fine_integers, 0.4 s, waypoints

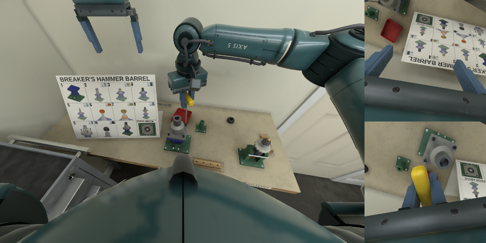R 445 -14 242, 0 0 -100, -40 92 0, 17. L 499 185 407, 0 0 -100, 0 100 0, 110. Base. Head 0 50. Camera 107 0 544, 64 0 -77, 0 -100 0
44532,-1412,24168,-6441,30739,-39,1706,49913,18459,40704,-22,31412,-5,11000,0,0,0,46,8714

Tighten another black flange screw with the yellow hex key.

44532,-1412,23368,-5468,30912,-40,31,49900,18462,40677,-21,31410,-3,11000,63,31,-3,35,8691
